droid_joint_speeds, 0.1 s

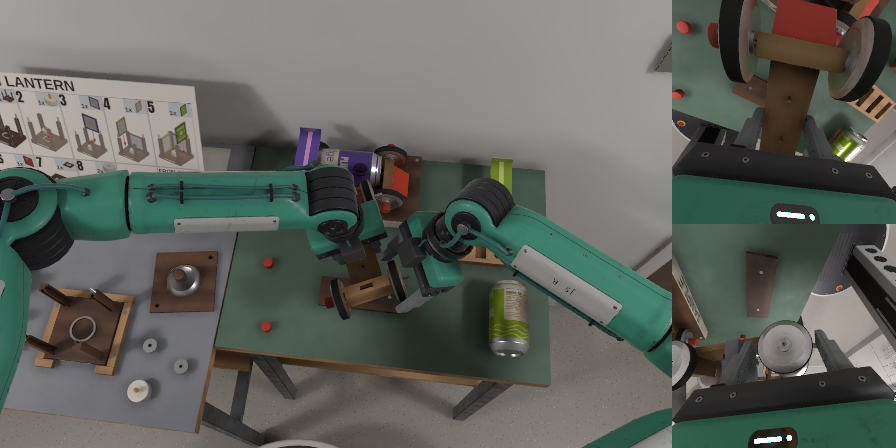R joints 46 70 -57 121 -81 73 123, 438 -267 178, -10 49 -87, -99 -17 2, 78. L joints 87 -6 -102 82 87 -67 -81, 503 -214 154, 3 -18 -98, 16 -97 18, 51. Torso joints 747. Camera 142 -183 1046, 42 0 -91, -9 -100 -4

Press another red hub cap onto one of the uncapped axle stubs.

[0.05, 0.09, 0.07, -0.03, 0.14, 0.08, -0.10, 0.29, 0.00, 0.00, 0.00, 0.00, 0.00, 0.00, 0.00, 0.62, 0.000]
